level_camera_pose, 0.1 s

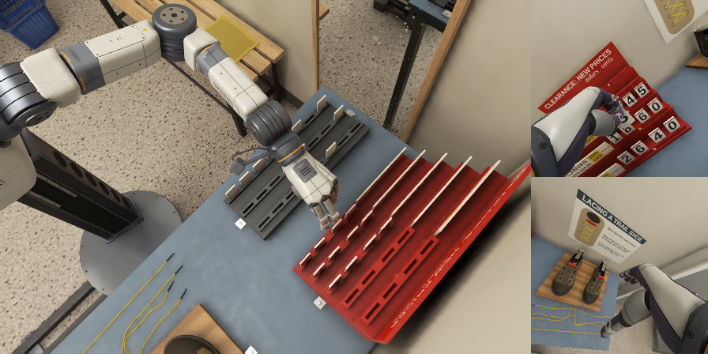R -479 484 -64, 0 100 0, 56 0 -83, 96, tips 15 -12 123, 21 106 124, 4 106 125, -13 107 122, -28 104 102. L 11 815 232, 25 91 -34, -54 42 73, 0, tips 20 -60 115, 23 -73 128, 3 -68 128, -9 -33 67, -20 -33 62. Base. Camera 990, -12 92 36, 99 13 0
R380621234500600500556500417096t500500500i500500500m500500500r500500500l500500500 L503704308525591466446542573000t500500500i500500500m500500500r500500500l500500500 B500500500

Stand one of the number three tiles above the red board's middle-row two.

L513700305525591465446542573000t501494496i500504500m500503499l501499500
